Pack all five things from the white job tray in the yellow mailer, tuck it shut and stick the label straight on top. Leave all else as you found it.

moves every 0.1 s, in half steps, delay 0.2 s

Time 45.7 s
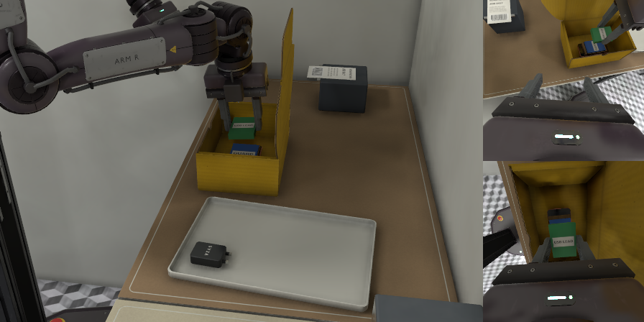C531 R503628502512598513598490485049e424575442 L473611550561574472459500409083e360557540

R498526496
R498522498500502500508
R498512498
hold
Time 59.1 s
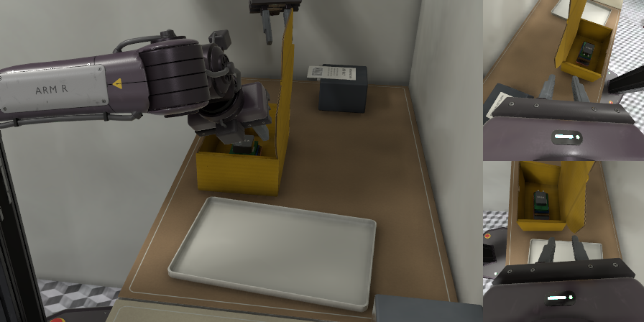C531 R507606455529573561596475484033e412570411 L523602554507571430401500489033e444542599

R522458498512496524500e585444435 L514474490500526498500e578430463
R516466500510498516500e562458459 L508482492500518500500e562448461
R510478500506498510500e540472480 L504488496502510500500e540468468
Re524486494 L498494498e524486480
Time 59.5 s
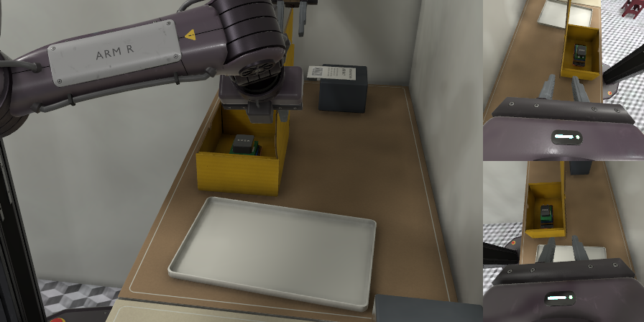C531 R513598454514572568599495485033e432559391 L528597550493570429400500509033e461526594

R498496502500500502500 L496496500500502500500
hold
L494498498
hold
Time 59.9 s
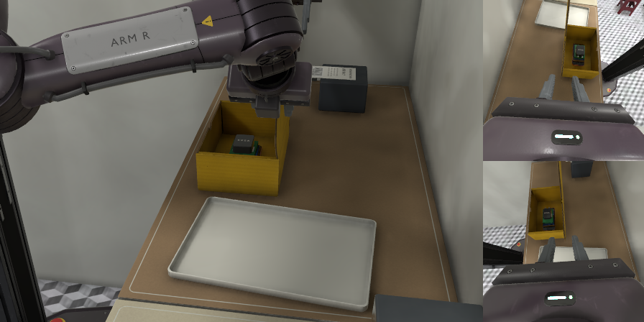C531 R514595454510571570599500486033e437555388 L529595550490571430401500514033e466521591

L496500498
R498508510e506498498 L496508490
R498520522500502500500e506494496 L494518478500502500500e508502488
R500528530500504500500e508496498 L492528468e510502486
R500532536e510496502 L494532466500502500500e512506480
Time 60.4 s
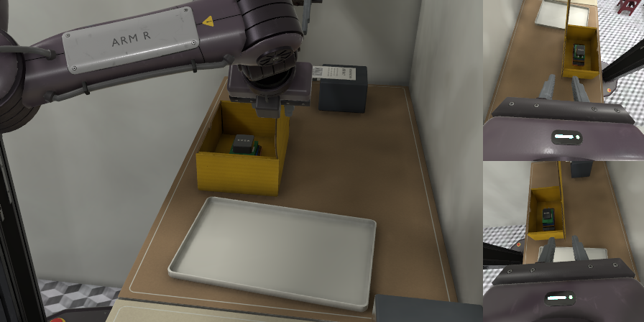C531 R514596455510571570599500486033e437555388 L529596549490571430401500514033e466522590

R500530532500502500500e512496500 L494530468e510506482
R502524526e514494498 L494524474e508504486
R502518520e512498504 L492518480e506506488
R498516518e508506510 L492516482e506508488
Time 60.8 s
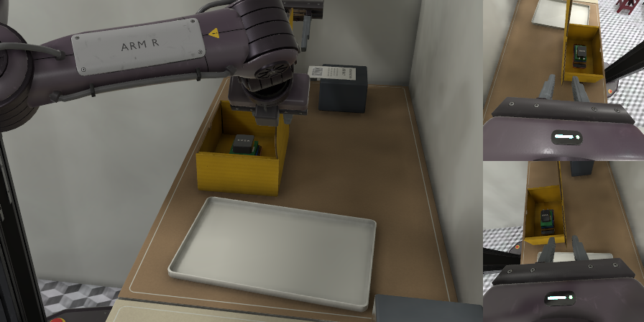C531 R515603462511571570599501484033e438554387 L529603543488571430401499516033e467523589

R498510512 L494510488
hold
R498498500
R496498500500502498496 L496498500500502500496
